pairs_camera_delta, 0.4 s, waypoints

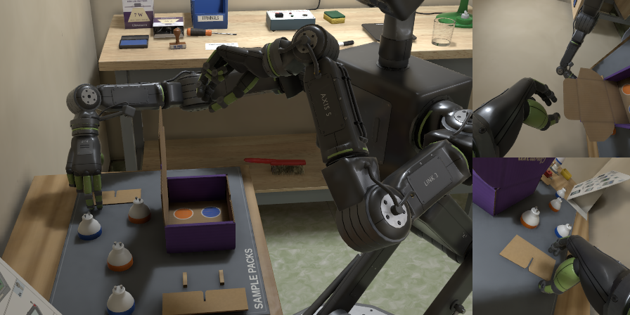R -325 86 1311, 0 87 49, 13 49 -86, 66, tips 15 6 124, 24 87 125, 6 87 125, -10 40 67, -21 39 60. L -48 -108 1037, -70 69 18, 49 64 -59, 22, tips 15 -28 125, 24 -65 126, 6 -65 125, -10 -41 66, -21 -39 60. Base. Camera 754, 0 -87 -50

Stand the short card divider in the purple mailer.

R: position x=+0 y=+0 z=+0 grip=-10 thumb thumb_x=+0 thumb_y=+5 thumb_z=+0 index index_x=+0 index_y=-5 index_z=+0 middle middle_x=+0 middle_y=-5 middle_z=+0 ring ring_x=+0 ring_y=+0 ring_z=+0 little little_x=-1 little_y=+0 little_z=+0 | L: position x=+0 y=+0 z=+0 thumb thumb_x=+0 thumb_y=+0 thumb_z=+0 index index_x=+0 index_y=+0 index_z=+0 middle middle_x=+0 middle_y=+0 middle_z=+0 ring ring_x=-1 ring_y=+0 ring_z=+0 little little_x=+0 little_y=+0 little_z=+0 | base forward=+0 left=+0 turn_left=+0.0
